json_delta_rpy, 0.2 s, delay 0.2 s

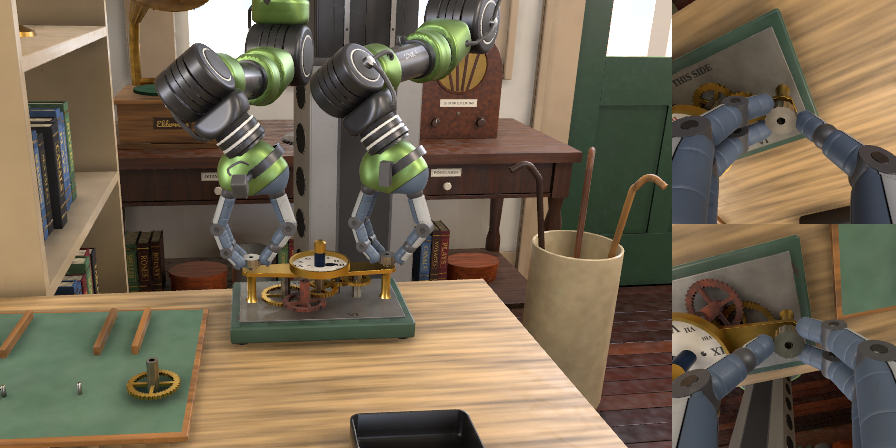R 400 -352 98, 1 -1 -100, -36 -93 1, 17, tips 0 -16 145, 12 18 147, -12 18 146. L 443 -175 98, 0 -2 -100, 67 74 -1, 17, tips 0 17 145, 12 -16 146, -12 -17 147. Base. Camera 1266 -559 441, -89 33 -32, 34 94 2

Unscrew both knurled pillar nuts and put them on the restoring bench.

{"right": {"position": {"x": -0.2, "y": 0.1, "z": 0.3}, "grip": 0.20, "thumb": {"thumb_x": 0.0, "thumb_y": -2.6, "thumb_z": 0.0}, "index": {"index_x": 0.0, "index_y": 1.4, "index_z": 0.1}, "middle": {"middle_x": 0.0, "middle_y": 1.5, "middle_z": 0.0}}, "left": {"position": {"x": 0.0, "y": 0.3, "z": -0.3}, "rotation": {"roll": 0.0, "pitch": 0.0, "yaw": 0.2}, "grip": 0.20, "thumb": {"thumb_x": 0.0, "thumb_y": 2.7, "thumb_z": 0.2}, "index": {"index_x": 0.0, "index_y": -2.4, "index_z": 0.6}, "middle": {"middle_x": 0.0, "middle_y": -2.9, "middle_z": 0.4}}}
